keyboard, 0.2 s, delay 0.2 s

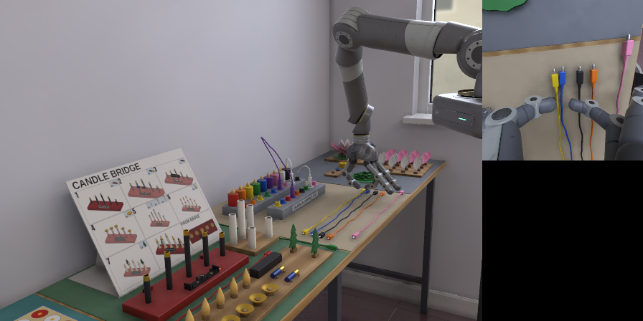R 432 542 1753, 4 100 -3, 74 -5 -68, 19, tips 0 -22 158, 30 124 158, 0 20 160, -30 125 157. Base. Camera 570, -1 23 97, 100 4 0

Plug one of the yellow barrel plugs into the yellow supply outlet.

> a1 f8 s1 x14 thumb 0 1 0 middle 0 -3 0
